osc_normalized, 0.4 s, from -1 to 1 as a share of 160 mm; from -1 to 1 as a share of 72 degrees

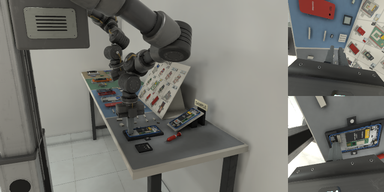R 285 40 27, 0 0 -100, 100 7 0, 0. L 338 348 134, 34 5 -94, 94 6 34, 15. Base. Camera 106 -773 430, 27 92 -29, 96 -28 0

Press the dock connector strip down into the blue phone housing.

[-0.012, -0.003, -0.006, 0.000, 0.000, -0.007, 1.00, 0.000, 0.000, 0.000, 0.000, 0.000, 0.000, 0.73, 0.000, 0.000, 0.000]
